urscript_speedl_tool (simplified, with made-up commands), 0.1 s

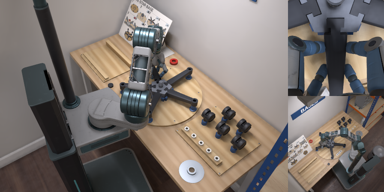R 49 1064 1184, -1 100 0, -88 -1 48, 50, tips 0 -37 156, 35 0 157, 0 33 156, -33 0 157. Base. Camera 1130, -1 73 68, 100 1 0

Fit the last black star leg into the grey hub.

speedl(in_tool([-0.002, -0.001, 0.037, 0.00, 0.00, 0.00]), a=5)
rq_move(198)
set_thumb([0.000, 0.000, 0.000])
set_index([0.000, 0.000, 0.000])
set_middle([0.000, 0.000, -0.010])
set_ring([0.000, 0.000, 0.000])
set_base([0.000, 0.000, 0.00])
